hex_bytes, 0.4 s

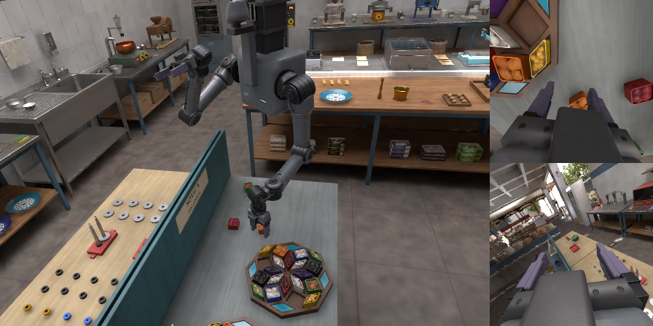R -331 368 1207, -58 8 -81, -77 26 58, 94. L -18 1067 1048, 0 100 0, -75 0 67, 65. Base. Camera 1143, -5 55 83, 100 8 0

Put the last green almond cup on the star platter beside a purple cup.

8008008008008008000004C4BB380B81880E51E4E4800800800
